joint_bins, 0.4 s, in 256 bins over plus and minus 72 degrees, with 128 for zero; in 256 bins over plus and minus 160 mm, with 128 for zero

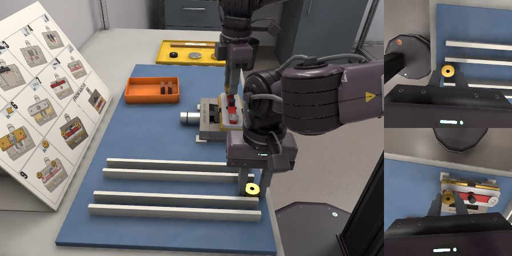R joints 7 -1 -20 81 -51 -88 -123, 420 -43 91, 0 0 -100, -24 97 0, 27. L joints -3 17 -5 83 -56 -70 -30, 390 245 28, 0 0 -100, 100 0 0, 27. Torso joints 944. Base. Camera 490 641 450, 3 -81 -59, -100 -5 2

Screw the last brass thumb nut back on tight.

122 128 123 134 169 127 183 0 128 128 128 128 128 128 128 0 128 128 128 128
